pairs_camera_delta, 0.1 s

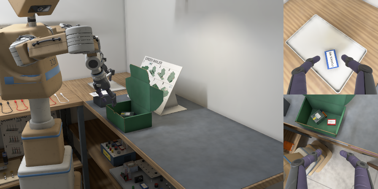R -155 36 1468, 22 77 59, 71 28 -64, 48, tips 0 -33 146, 0 32 146. L -266 -113 2292, 20 68 70, 93 9 -35, 57, tips 0 37 146, 0 -37 147. Base. Camera 659, -2 -95 -30

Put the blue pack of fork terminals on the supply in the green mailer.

R: position x=+0 y=+0 z=+0 rotation rx=+0.1 ry=+0.0 rz=+0.0 grip=+1 thumb thumb_x=+0 thumb_y=+0 thumb_z=+0 index index_x=+0 index_y=+0 index_z=+0 | L: position x=+1 y=+1 z=-2 rotation rx=-0.1 ry=-2.0 rz=-1.1 grip=+7 thumb thumb_x=+0 thumb_y=+4 thumb_z=+0 index index_x=+0 index_y=-4 index_z=+0 | base forward=+0 left=+0 turn_left=+0.0
